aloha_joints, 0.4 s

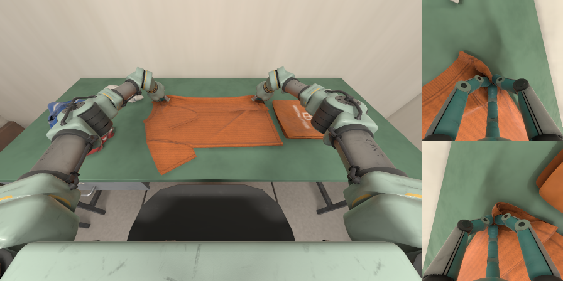R joints 81 24 -89 43 -123 54 12, 799 -272 842, 61 1 -80, -80 0 -61, 3, tips 0 -6 146, 8 7 146, -10 7 142. L joints 77 25 -79 45 -133 59 9, 797 279 841, 61 0 -80, 80 0 61, 3, tips 0 6 146, 4 -10 145, -10 -6 141. Torso joints 306. Base. Head 0 52. Camera 103 0 1333, 61 0 -79, 0 -100 0
[1.346, 0.430, -1.370, 0.778, -2.328, 1.037, 0.161, 0.02, 0.000, 0.006, 0.146, 0.004, -0.010, 0.145, -0.010, -0.006, 0.141, 1.408, 0.421, -1.554, 0.757, -2.155, 0.950, 0.202, 0.02, 0.000, -0.006, 0.146, 0.008, 0.007, 0.146, -0.010, 0.007, 0.142, 0.306, 0.000, 0.000, 0.000, 0.000, 0.909]

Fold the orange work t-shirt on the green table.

[1.341, 0.417, -1.361, 0.747, -2.324, 1.009, 0.155, 0.23, 0.000, -0.025, 0.123, -0.029, 0.016, 0.110, 0.015, 0.008, 0.120, 1.402, 0.399, -1.543, 0.707, -2.142, 0.929, 0.178, 0.26, 0.000, 0.026, 0.121, -0.028, -0.016, 0.109, 0.018, -0.010, 0.118, 0.306, 0.000, 0.000, 0.000, -0.003, 0.908]
